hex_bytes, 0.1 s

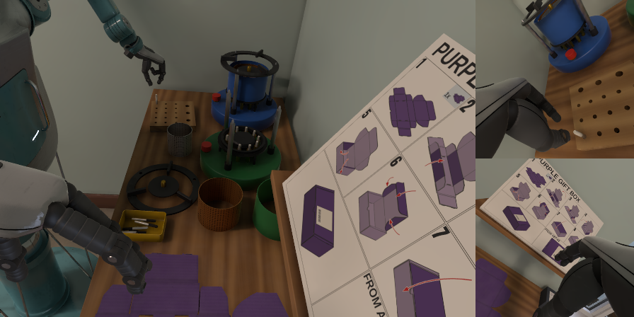R -113 265 161, 29 96 -3, 95 -29 -11, 96, tips 15 -12 123, 21 106 124, 4 106 125. L -245 588 1127, -1 100 0, -84 -1 -55, 8, tips 15 -30 125, 15 -63 125, 6 -43 74. Base. Camera 710, 6 63 77, 100 -10 0

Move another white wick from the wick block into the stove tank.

8008008008008008000008008008008008008008008008007FA7F889F800800800EBD800800800800800800800800800800800800
